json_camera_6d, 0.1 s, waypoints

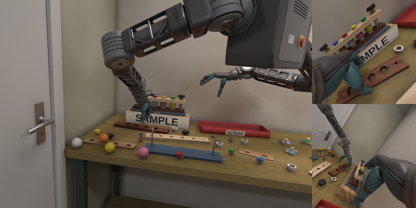R 308 -83 1213, -55 80 24, -83 -56 -1, 96, tips 15 -12 123, 21 106 124, 4 106 125, -13 107 122. L -59 78 1170, -6 97 22, -27 20 -94, 72, tips 15 -3 124, 21 -90 126, 4 -91 125, -13 -91 122. Base. Camera 1263, 6 -97 -22
{"right": {"position": [0.308, -0.083, 1.213], "rotation": [-0.125, 0.199, -0.972, -0.829, -0.559, -0.008], "gripper": 0.096, "thumb": [0.015, -0.012, 0.123], "index": [0.021, 0.106, 0.124], "middle": [0.004, 0.106, 0.125], "ring": [-0.013, 0.107, 0.122]}, "left": {"position": [-0.059, 0.078, 1.170], "rotation": [0.961, 0.121, -0.251, -0.271, 0.196, -0.943], "gripper": 0.072, "thumb": [0.015, -0.003, 0.124], "index": [0.021, -0.090, 0.126], "middle": [0.004, -0.091, 0.125], "ring": [-0.013, -0.091, 0.122]}, "base": [0.000, 0.000, 0.000]}

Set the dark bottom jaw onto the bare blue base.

{"right": {"position": [0.308, -0.083, 1.213], "rotation": [-0.124, 0.199, -0.972, -0.829, -0.559, -0.008], "gripper": 0.096, "thumb": [0.015, -0.012, 0.123], "index": [0.021, 0.106, 0.124], "middle": [0.004, 0.106, 0.125], "ring": [-0.013, 0.107, 0.122]}, "left": {"position": [-0.060, 0.089, 1.173], "rotation": [0.956, 0.121, -0.267, -0.286, 0.188, -0.940], "gripper": 0.072, "thumb": [0.015, -0.003, 0.124], "index": [0.021, -0.091, 0.126], "middle": [0.004, -0.091, 0.125], "ring": [-0.013, -0.091, 0.122]}, "base": [0.000, 0.000, -0.001]}
